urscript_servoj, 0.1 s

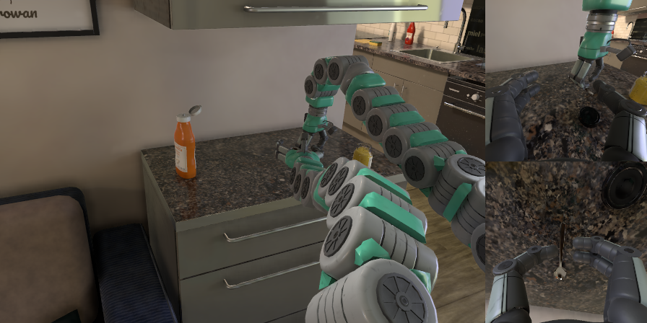R joints 36 26 -3 -2 1 36 -109, 737 -619 34, 6 -4 -100, 17 98 -3, 19, tips 0 -19 129, 12 17 130, -12 17 131. L joints -9 19 -29 14 19 -9 100, 709 -478 111, 64 -76 -8, -77 -64 -4, 83, tips 0 51 145, 12 -50 147, -12 -49 147. Camera 143 466 589, 57 -69 -44, -76 -64 2
servoj([0.6242, 0.4451, -0.0601, -0.0412, 0.0227, 0.6330, -1.8952]) # right
rq_move(216) # right
set_thumb([0.000, -0.019, 0.129]) # right
set_index([0.012, 0.017, 0.130]) # right
set_middle([-0.012, 0.017, 0.131]) # right
servoj([-0.1639, 0.3306, -0.5039, 0.2459, 0.3235, -0.1656, 1.7456]) # left
rq_move(87) # left
set_thumb([0.000, 0.051, 0.145]) # left
set_index([0.012, -0.050, 0.147]) # left
set_middle([-0.012, -0.049, 0.147]) # left

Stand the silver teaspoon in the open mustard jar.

servoj([0.5871, 0.4797, -0.0329, -0.0952, 0.0099, 0.6689, -1.8438]) # right
rq_move(215) # right
set_thumb([0.000, -0.019, 0.130]) # right
set_index([0.012, 0.018, 0.131]) # right
set_middle([-0.012, 0.018, 0.131]) # right
servoj([-0.1269, 0.3386, -0.4955, 0.2319, 0.2931, -0.1551, 1.7588]) # left
rq_move(85) # left
set_middle([-0.012, -0.050, 0.147]) # left
